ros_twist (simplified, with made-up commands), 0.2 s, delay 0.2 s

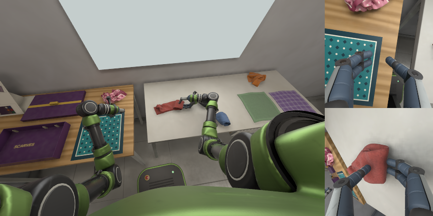R 589 -274 830, 26 54 -80, -35 -72 -61, 35, tips 0 -27 145, 12 26 146, -12 26 146. L 538 215 932, 39 1 -92, 1 -100 0, 30, tips 0 24 145, 12 -23 146, -12 -23 147. Base. Head -11 57. Camera 102 -14 1589, 53 -10 -84, -19 -98 0

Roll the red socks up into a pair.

right_twist: {linear: {x: 0.002, y: 0.010, z: -0.005}, angular: {x: 0.00, y: 0.00, z: 0.00}}
right_gripper: {position: 0.026}
right_thumb: {thumb_x: 0.000, thumb_y: 0.000, thumb_z: 0.000}
right_index: {index_x: 0.000, index_y: 0.000, index_z: 0.000}
right_middle: {middle_x: 0.000, middle_y: 0.000, middle_z: 0.000}
left_twist: {linear: {x: 0.000, y: 0.000, z: 0.000}, angular: {x: 0.00, y: 0.00, z: 0.00}}
left_gripper: {position: 0.030}
left_thumb: {thumb_x: 0.000, thumb_y: 0.000, thumb_z: 0.000}
left_index: {index_x: 0.000, index_y: 0.000, index_z: 0.000}
left_middle: {middle_x: 0.000, middle_y: 0.000, middle_z: 0.000}
cmd_vel: {linear: {x: 0.000, y: 0.000}, angular: {z: 0.00}}
head: {pan: 0.00, tilt: 0.00}
